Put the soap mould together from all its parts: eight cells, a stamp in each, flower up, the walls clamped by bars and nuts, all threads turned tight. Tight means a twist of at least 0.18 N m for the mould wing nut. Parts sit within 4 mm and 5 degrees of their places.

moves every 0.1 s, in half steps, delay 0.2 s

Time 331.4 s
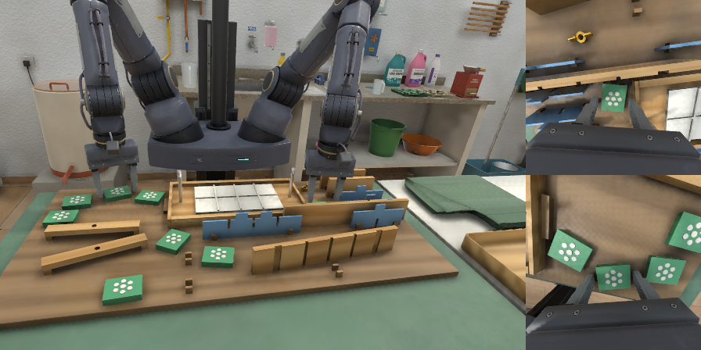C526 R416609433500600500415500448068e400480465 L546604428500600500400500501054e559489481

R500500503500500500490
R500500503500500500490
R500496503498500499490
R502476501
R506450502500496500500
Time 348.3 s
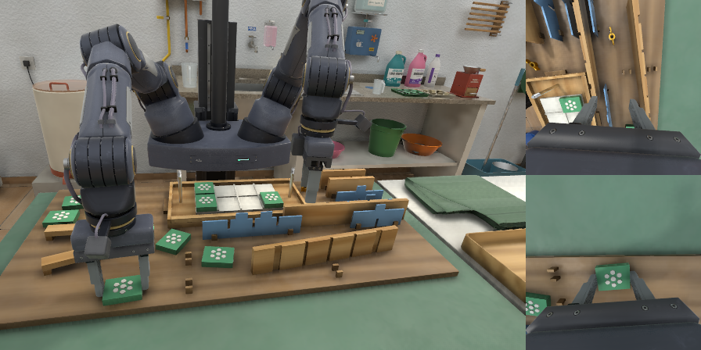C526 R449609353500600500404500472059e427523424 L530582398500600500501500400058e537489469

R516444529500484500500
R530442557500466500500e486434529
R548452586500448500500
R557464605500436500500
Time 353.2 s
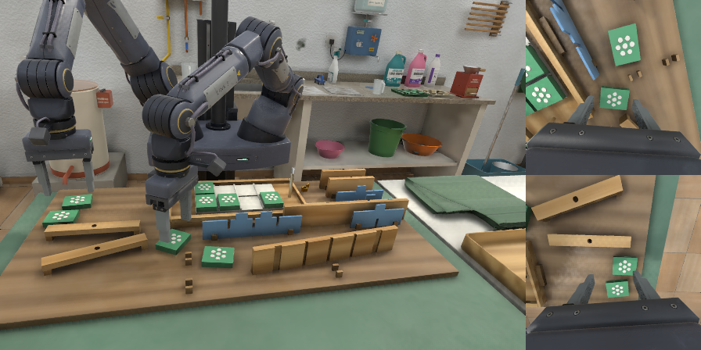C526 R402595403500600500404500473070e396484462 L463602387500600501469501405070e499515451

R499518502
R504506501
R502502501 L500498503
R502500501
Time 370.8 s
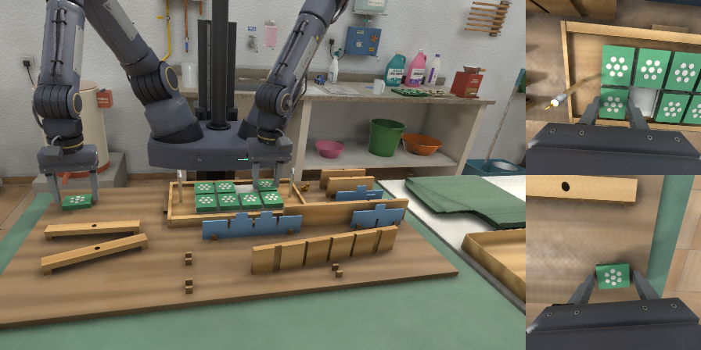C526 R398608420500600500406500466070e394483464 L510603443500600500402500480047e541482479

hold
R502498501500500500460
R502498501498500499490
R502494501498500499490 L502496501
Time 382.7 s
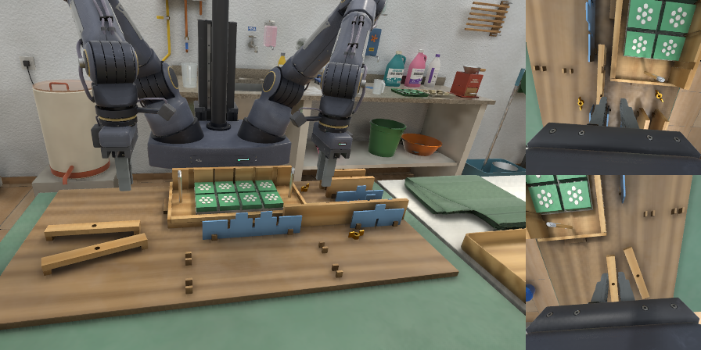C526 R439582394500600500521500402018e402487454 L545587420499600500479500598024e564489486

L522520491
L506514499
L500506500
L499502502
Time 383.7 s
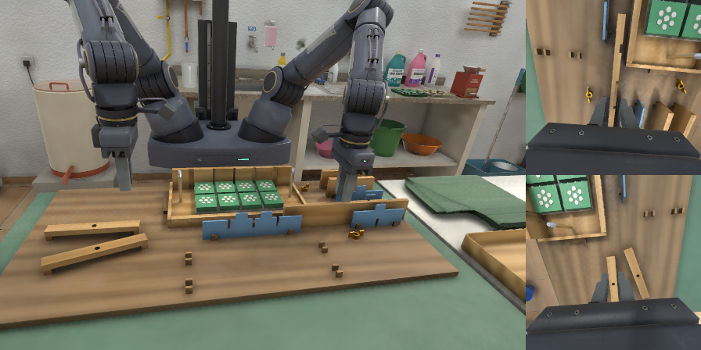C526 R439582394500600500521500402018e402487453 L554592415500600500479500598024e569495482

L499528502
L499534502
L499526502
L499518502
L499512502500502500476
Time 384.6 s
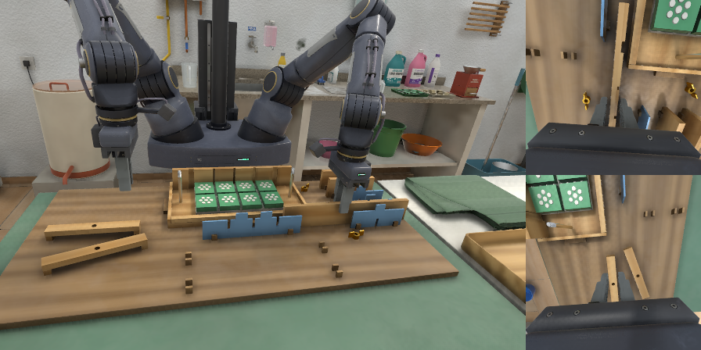C526 R439582394500600500521500402018e402487453 L554600415500600500480500598015e570498479

L500474503
L496450502
L477420501
L453406500
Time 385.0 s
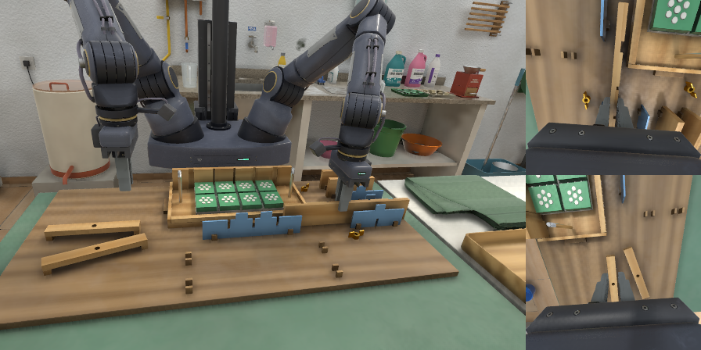C526 R439582394500600500521500402018e402487453 L554597415500600500480500598011e569496481

L418416496
L389444495
L368472494
L364492496
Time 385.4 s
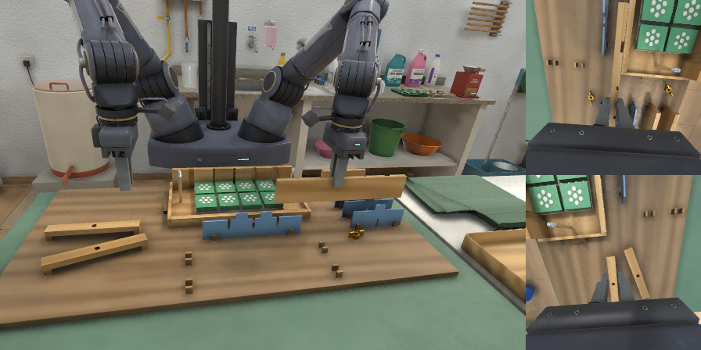C526 R439582394500600500521500402018e402487453 L546582415500600500480500598011e565490484

L362506495
L366516495e445518444
L369526495e440524440
L375534497e437526441
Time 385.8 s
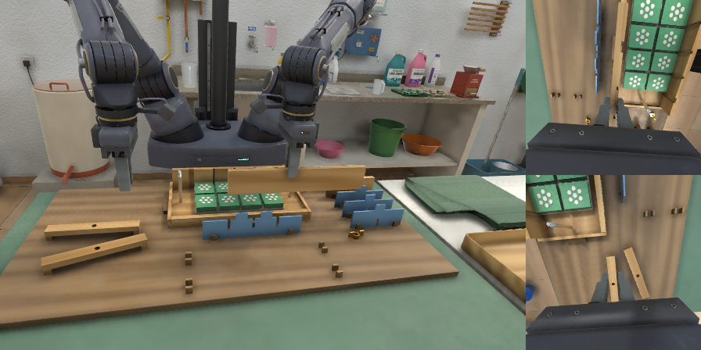C526 R439582394500600500521500402018e402487453 L518579414500600500480500598011e554489476

L407534498e447524453
L440534500e465522467
L476524499
L494512501
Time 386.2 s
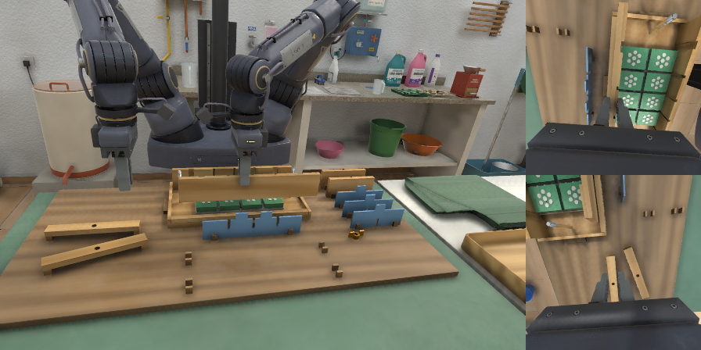C526 R438582394500600500521500402018e402487453 L494586413500600500480500598011e542494465

hold
hold
hold
hold
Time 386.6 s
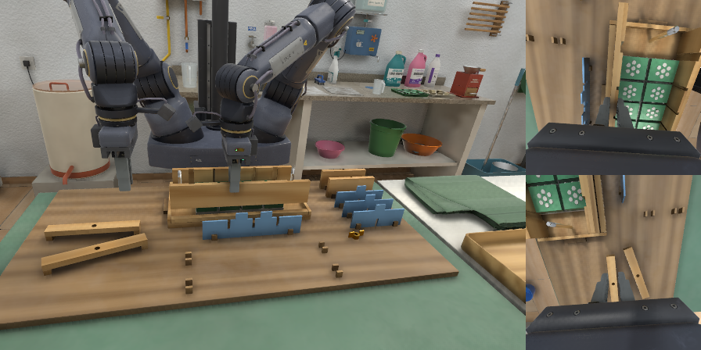C526 R439582394500600500521500402018e402487454 L491590412500600500480500598011e540496463

L502500501
L502502501500500497500
L502506501
L500508503
L502510504
L502510504
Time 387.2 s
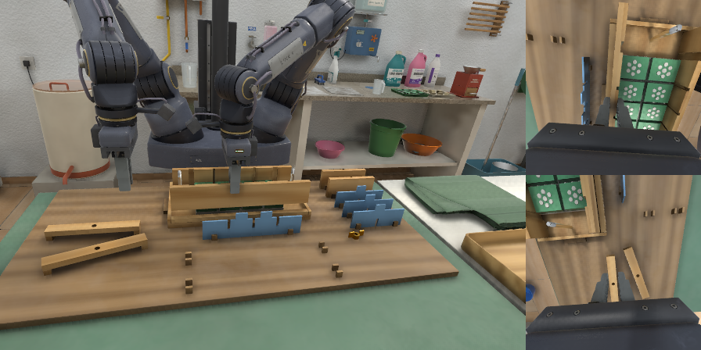C526 R439582394500600500521500402018e402487454 L491590412501600500480500598011e540496462

L502510504
L500510503
L500510503
L500510503
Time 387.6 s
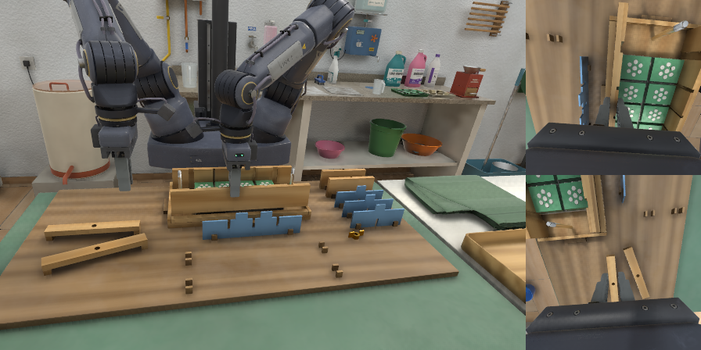C526 R439582394500600500521500402018e402487454 L491593413501600500480500598011e539497461

L500510503
L500510503
L500508503
L503506502
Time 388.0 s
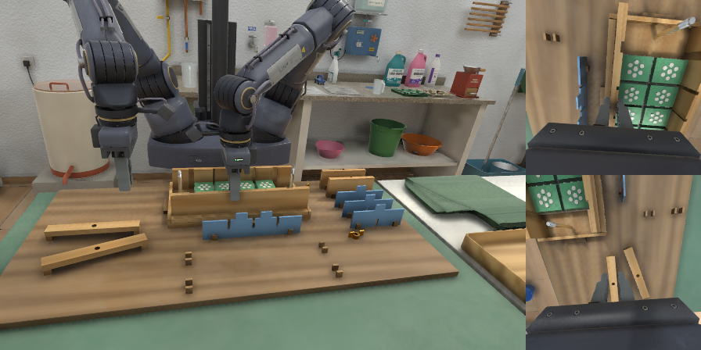C526 R439582394500600500521500402018e402487454 L491595413501600500480500598011e539498461

hold
hold
L502498501501500498510
L502500501500500500509
hold
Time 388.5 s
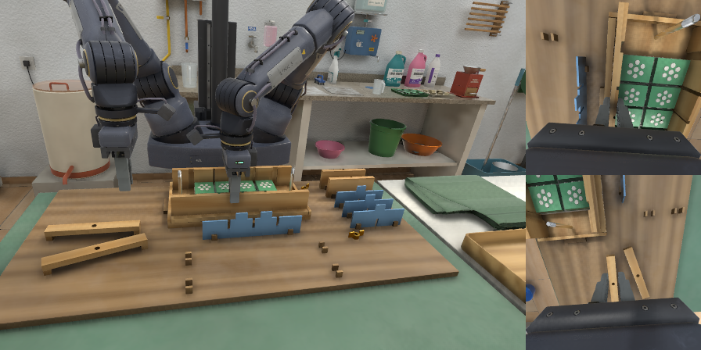C526 R439582394500600500521500402018e402487454 L491597413500600500480500598011e539498460

hold
hold
L500484503
L500464503
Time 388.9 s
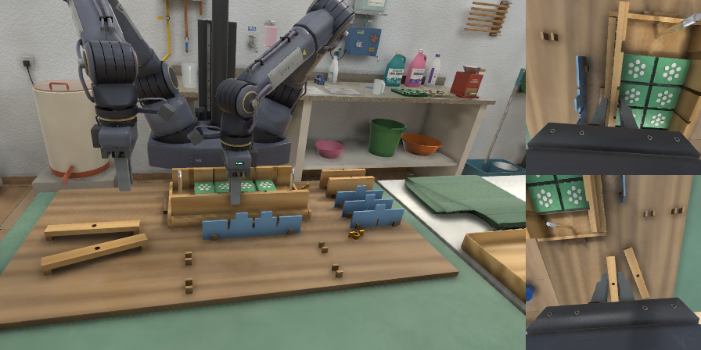C526 R439582394500600500521500402018e402487454 L491597413500600500480500598020e540499460

L519448512
L548446526500500500504
L582456541
L606468551
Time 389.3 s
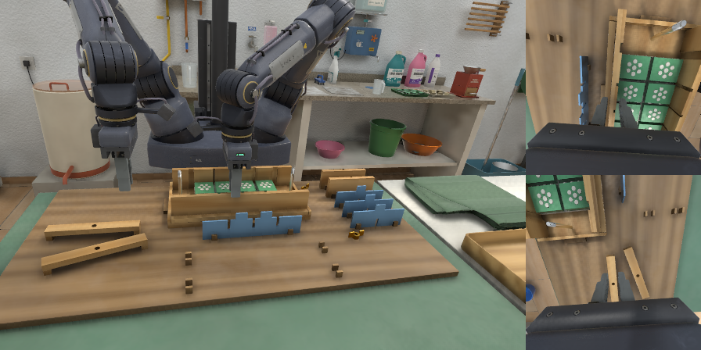C526 R438582394500600500521500402018e402487454 L492591413500600500480500598020e541496463

L617480557
L620488559
L622494561
L622496561
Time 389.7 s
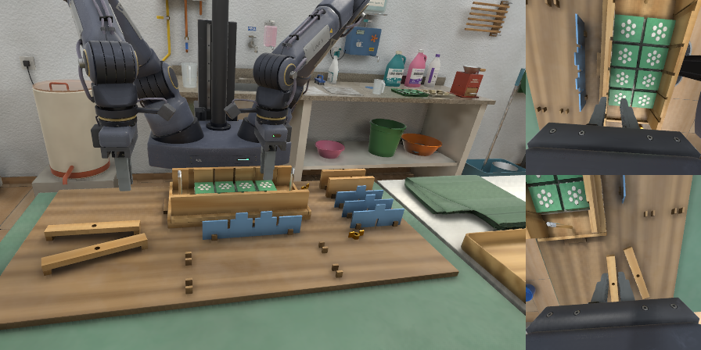C526 R439582394500600500521500402018e402487453 L512584422500600500480500598024e553488478

L620500559
L622502561
L620506559
L619508558
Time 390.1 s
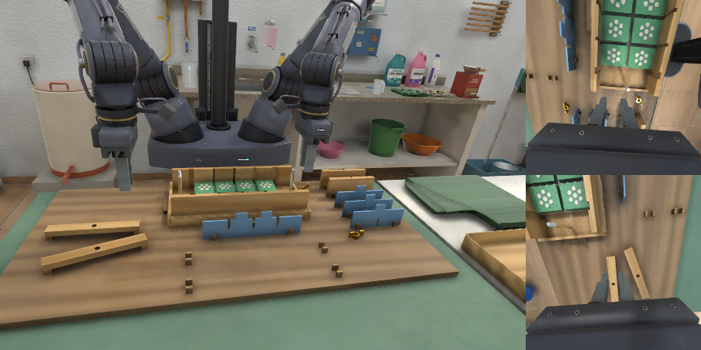C526 R439582394500600500521500402018e402487453 L537583434500600500480500598024e562482496

L619514558
L613520556
L588526546
L554532528
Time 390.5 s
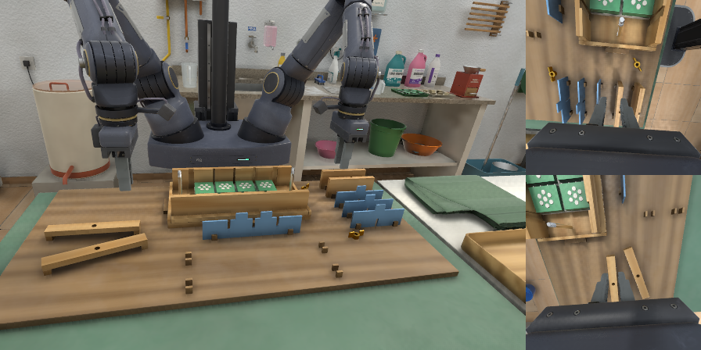C526 R439582394500600500521500402018e402487453 L564586447500600500480500598024e565480511

L523528512
L506518505
R499498502 L500508503
hold
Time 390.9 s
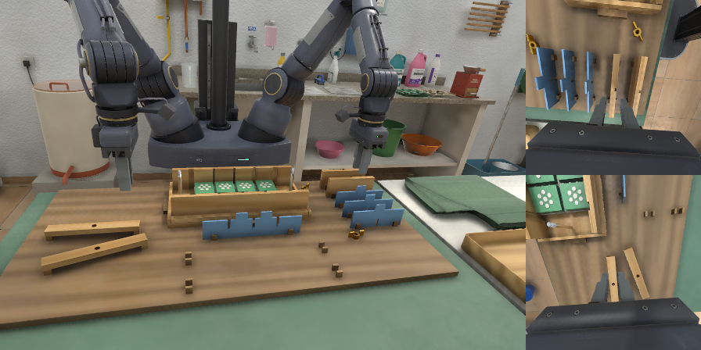C526 R439582394500600500520500402018e402487453 L574591452500600500480500598024e567481511

hold
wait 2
L497498500
hold
hold
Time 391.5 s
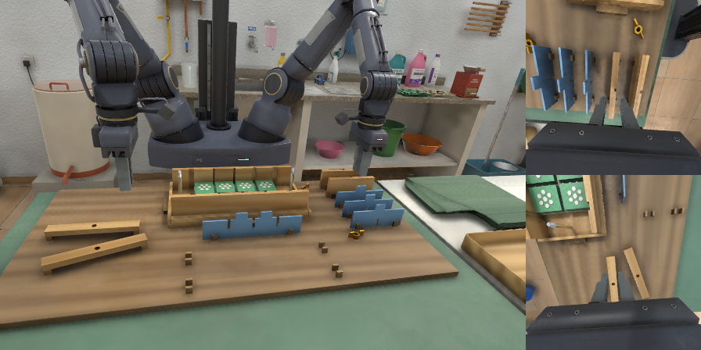C526 R439582394500600500521500402018e402487453 L574592452500600500480500598024e568481510

L499498502
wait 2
L499512502
L497526500e518514486
L497530500
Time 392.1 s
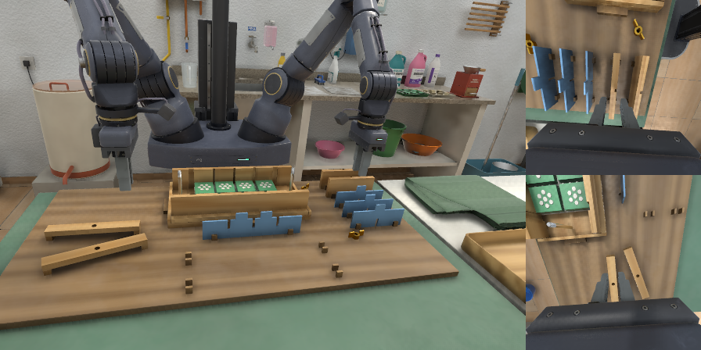C526 R439582394500600500521500402018e402487453 L574592452500600500480500598024e568481510

L499526502
L499518502
L499510502500498500476
L499504502
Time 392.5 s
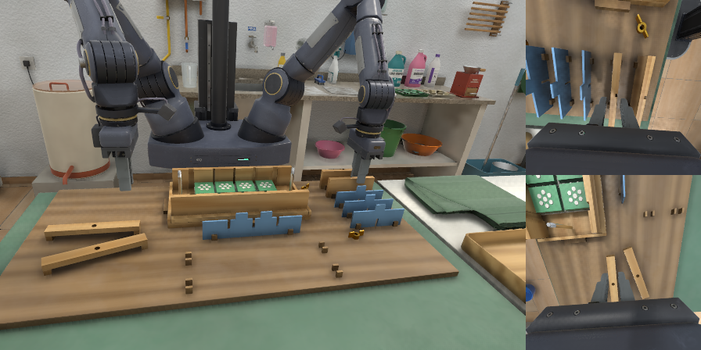C526 R439582394500600500521500402018e402487453 L574598452500600500480500598024e571484508

hold
hold
hold
hold
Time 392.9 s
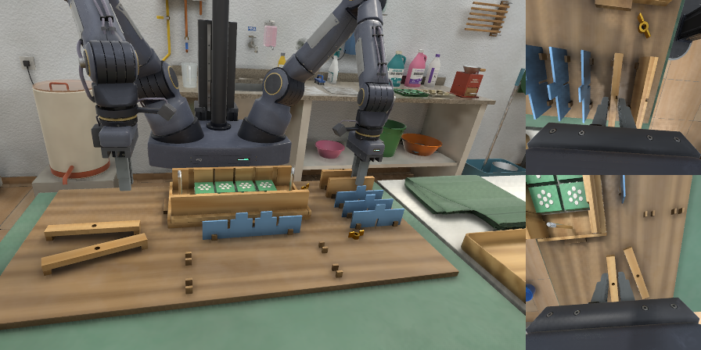C526 R439582394500600500521500402018e402487453 L574599452500600500479500598011e571485506

L500494503
L500478503
L494456501500498500500
L475432497500482500500
L452416491500462500500
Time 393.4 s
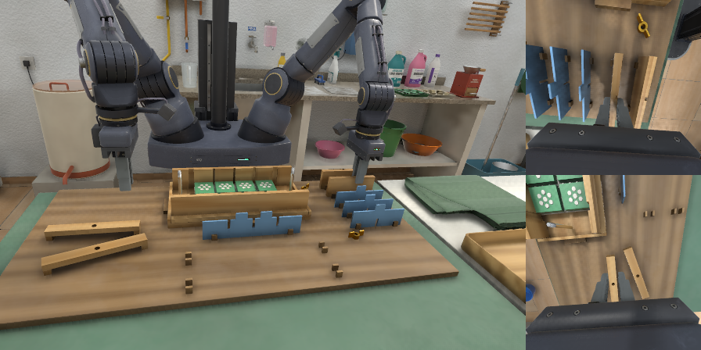C526 R439582394500600500521500402018e402487453 L574598452500600500479500598011e571484507

L426418485500442500500
L410428483500428500500
L403442483500422500500
L400448483499420502500
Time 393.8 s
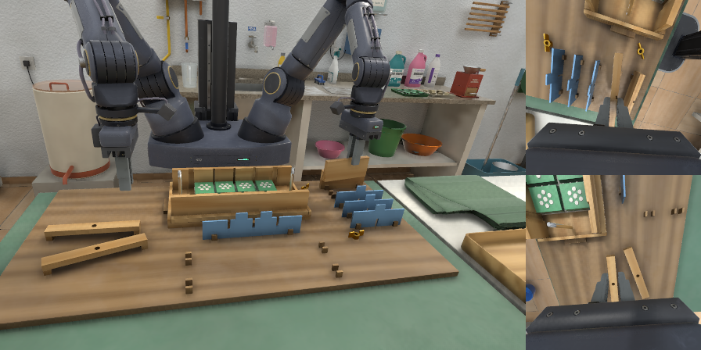C526 R439582394500600500521500402018e402487453 L565583450500600500456500590011e563478513

L400458483499420502500
L402466482499420502500
L402478482500418503500
L402490482500418503500
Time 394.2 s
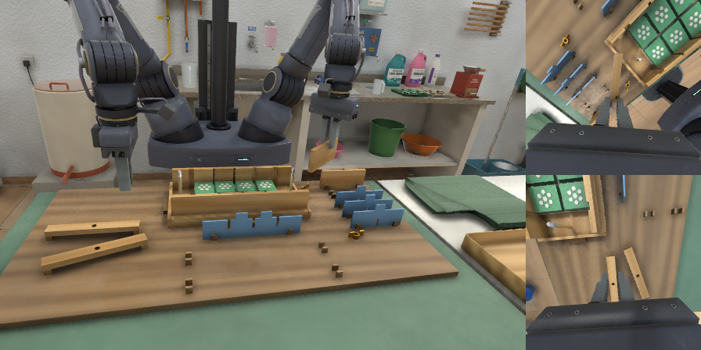C526 R439582394500600500521500402018e402487453 L543572446501600500412501548011e557475513

L410514483500426500500
L419534485500432500500
L446548492499454502500
L472546497499476502500
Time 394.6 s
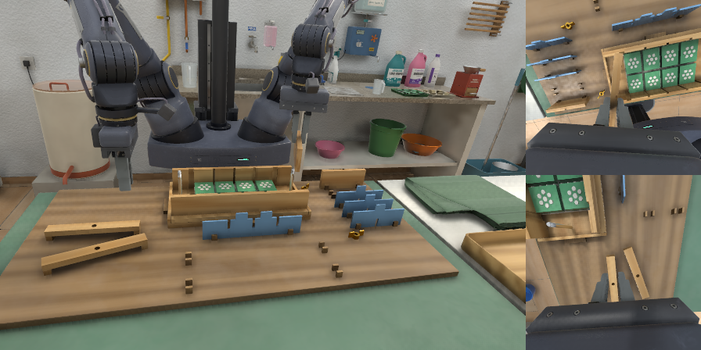C526 R439582394500600500521500402018e402487453 L524572442501600500400501496011e554476502

L492532501
L499516502
hold
hold
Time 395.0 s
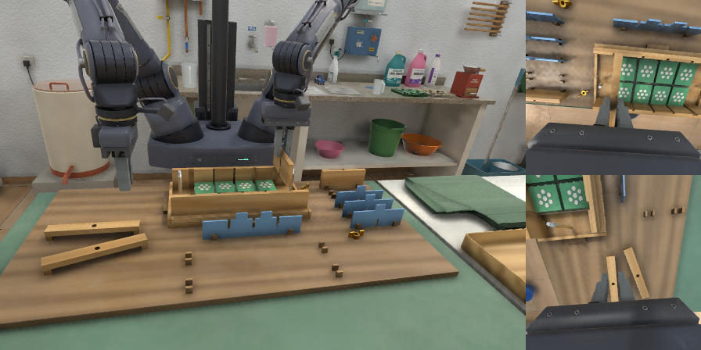C526 R439582394500600500521500402018e402487453 L518579441500600500402500479011e553477497

hold
L502498501
L502502501
L502506501
L500510503
L500510503
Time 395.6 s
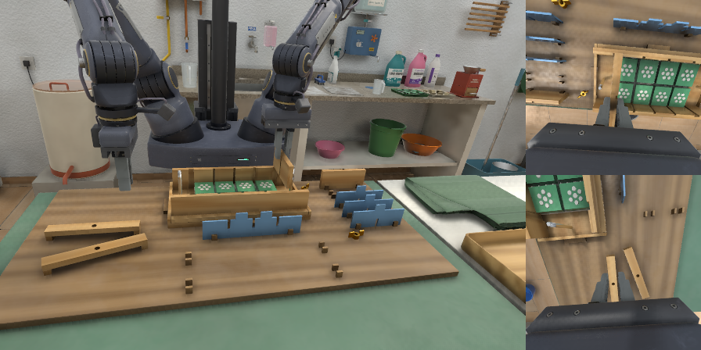C526 R439582394500600500521500402018e402487453 L519580441500600500402500480011e553478496

L500510503e507506490
L500510503
L500512503
L499512502
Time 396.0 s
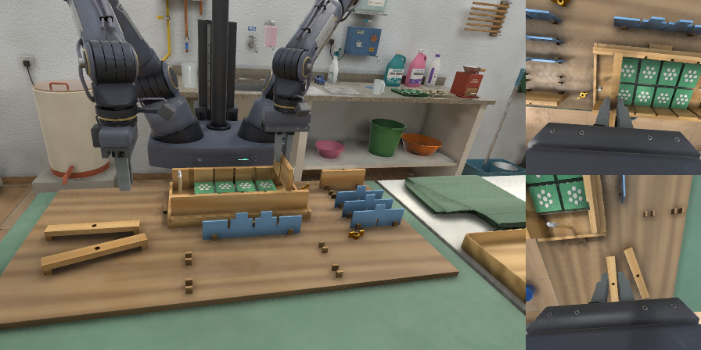C526 R439582394500600500521500402018e402487453 L519583441500600500402500480011e553478495

L499510502
L502510501
L500510503
L500512503
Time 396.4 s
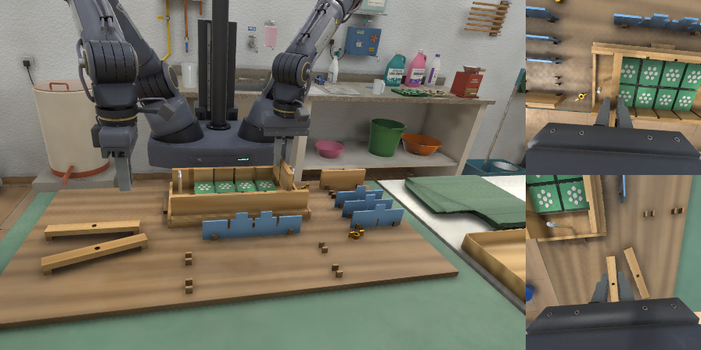C526 R439582394500600500521500402018e402487453 L519585441500600500402500480011e554479493

L499512502
L500510500
L499510502
L500510503
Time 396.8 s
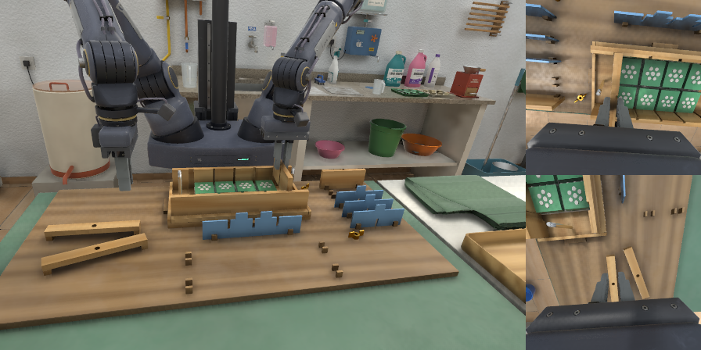C526 R439582394500600500521500402018e402487453 L519588441500600500402500480011e554480491

L500510503
L502510501
L500512503
L500512503
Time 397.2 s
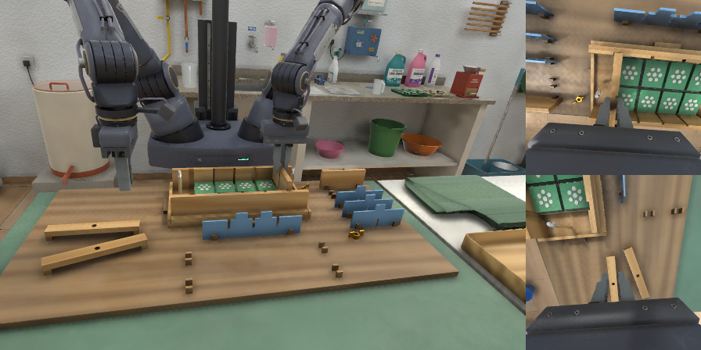C526 R439582394500600500521500402018e402487453 L519590441500600500402500480011e553481489

L499510502
L499510502
L499510502
L500510503
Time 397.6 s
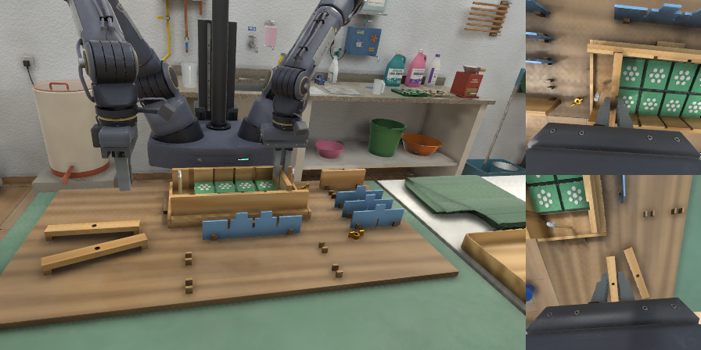C526 R439582394500600500521500402018e402487453 L519593441500600500402500480011e553482487

L500510503
L500510503
hold
hold
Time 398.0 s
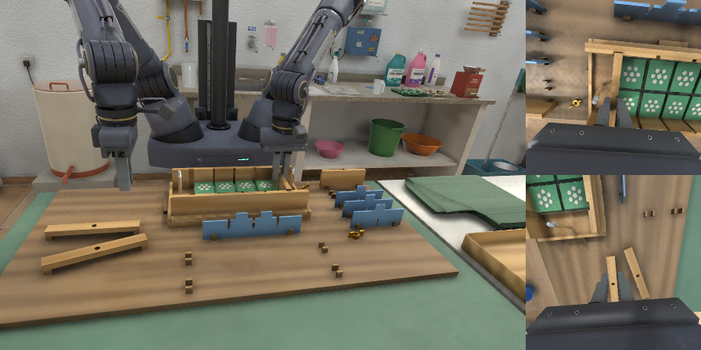C526 R439582394500600500521500402018e402487453 L519595441500600500402500480011e553482486

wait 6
L500498500500500500510
L500498500500500500509
hold
L500500503
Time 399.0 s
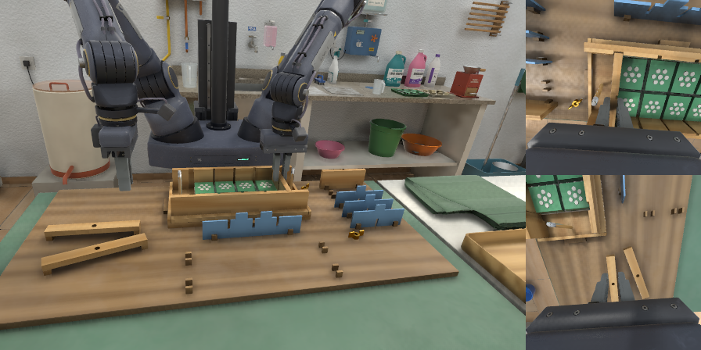C526 R439582394500600500521500402018e402487453 L519596441500600500402500480018e553483485

L500490503
L500468503
L500440503
L502414504498498499500
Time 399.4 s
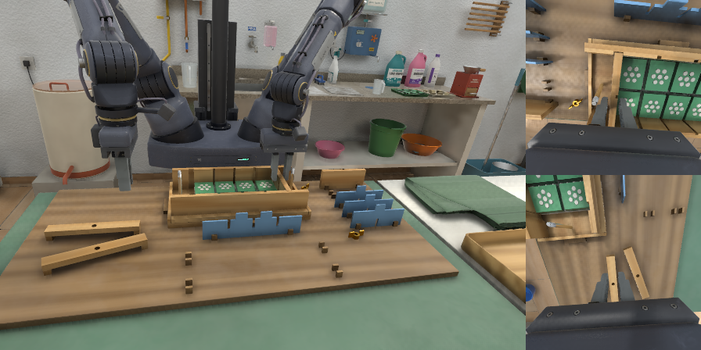C526 R439582394500600500521500402018e402487453 L519595441500600500402500480020e553482486

L511410508500488500500
L534432518500464500500
L560464530500440500504
L576490539500424500500
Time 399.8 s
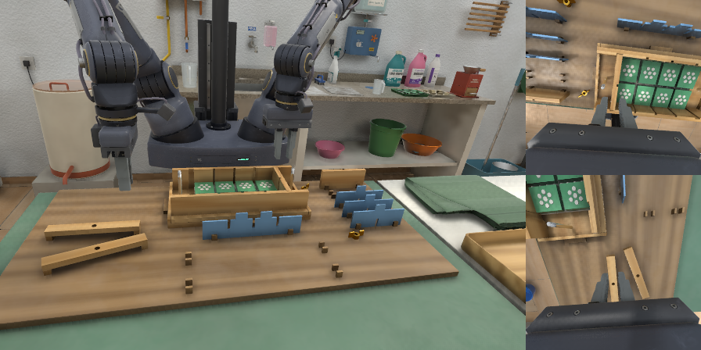C526 R439582394500600500521500402018e402487453 L522577442500600500405500469020e553476500

L582506544500416500500
L582516544500414500500
L583522542500414500500
L583528542500414500500
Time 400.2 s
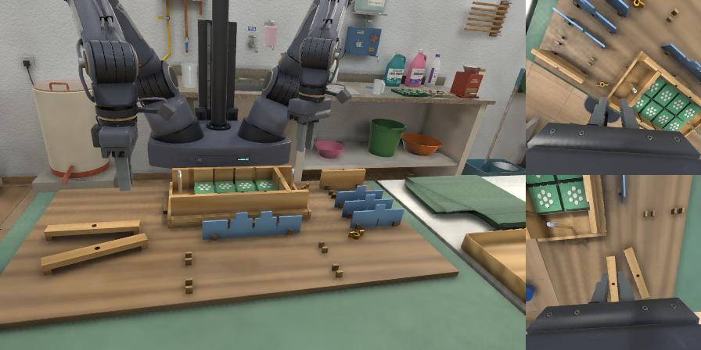C526 R439582394500600500521500402018e402487453 L536577449500600499431500428024e554474510

L582534544500416500500
L581538542500418500500
L571542538500426500500
L556542529501442498500
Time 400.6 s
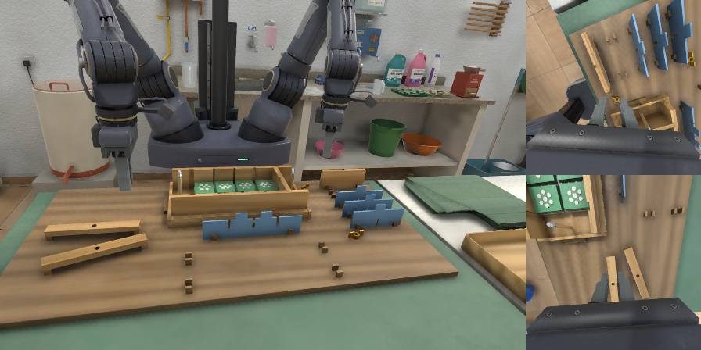C526 R439582394500600500521500402018e402487453 L555584458500600500491499400024e555474517

L533536519501464498500
L516524509
L504512505
hold
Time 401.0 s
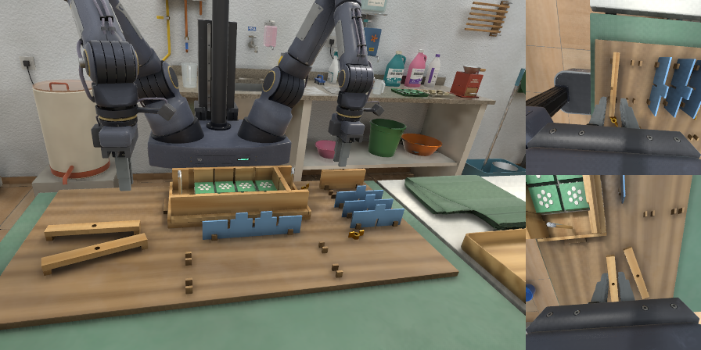C526 R439582394500600500521500402018e402487453 L563592462500600500521500402024e556475515

hold
hold
L499512502
L497526500
L499532502
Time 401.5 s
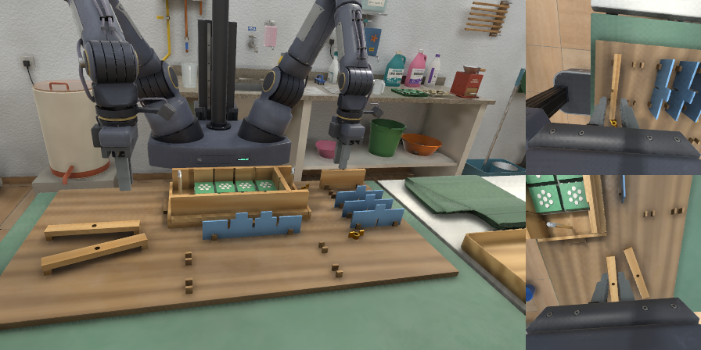C526 R439582394500600500521500402018e402487453 L563592462500600500520500402024e557475514

L499526502
L500518503
L499510502500500500476
hold
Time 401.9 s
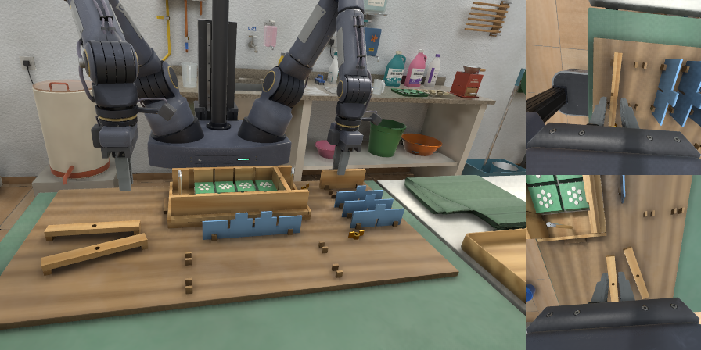C526 R439582394500600500521500402018e402487453 L563599462500600500520500402024e559477508

L500500500
hold
hold
hold
